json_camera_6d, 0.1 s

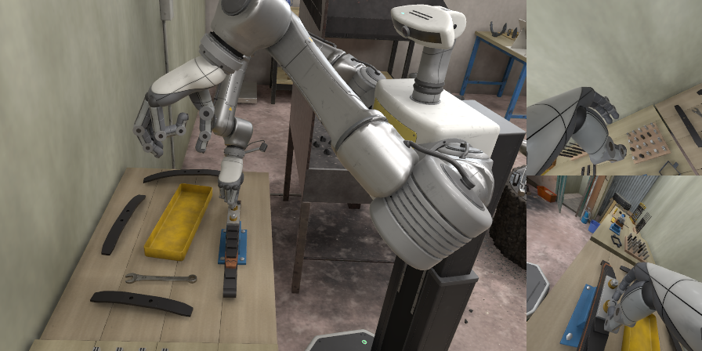R -94 90 1361, -5 85 52, -20 50 -84, 3, tips 17 37 123, 18 65 124, 7 48 68, -11 46 60. L -132 -49 678, -5 86 52, 98 -6 19, 49, tips 13 -18 134, 25 -83 135, 6 -83 135, -11 -44 71. Base. Camera 939, 5 -85 -52
{"right": {"position": [-0.094, 0.090, 1.361], "rotation": [0.979, 0.143, -0.143, -0.196, 0.504, -0.841], "gripper": 0.003, "thumb": [0.017, 0.037, 0.123], "index": [0.018, 0.065, 0.124], "middle": [0.007, 0.048, 0.068], "ring": [-0.011, 0.046, 0.060]}, "left": {"position": [-0.132, -0.049, 0.678], "rotation": [-0.194, -0.515, 0.835, 0.980, -0.061, 0.189], "gripper": 0.049, "thumb": [0.013, -0.018, 0.134], "index": [0.025, -0.083, 0.135], "middle": [0.006, -0.083, 0.135], "ring": [-0.011, -0.044, 0.071]}, "base": [0.000, 0.000, 0.000]}

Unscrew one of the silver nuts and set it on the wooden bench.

{"right": {"position": [-0.094, 0.092, 1.362], "rotation": [0.979, 0.142, -0.143, -0.196, 0.504, -0.841], "gripper": 0.003, "thumb": [0.017, 0.036, 0.123], "index": [0.018, 0.066, 0.124], "middle": [0.007, 0.048, 0.068], "ring": [-0.011, 0.046, 0.061]}, "left": {"position": [-0.132, -0.049, 0.678], "rotation": [-0.194, -0.515, 0.835, 0.980, -0.061, 0.190], "gripper": 0.049, "thumb": [0.013, -0.018, 0.134], "index": [0.026, -0.083, 0.136], "middle": [0.006, -0.084, 0.135], "ring": [-0.011, -0.044, 0.072]}, "base": [0.000, 0.000, 0.000]}
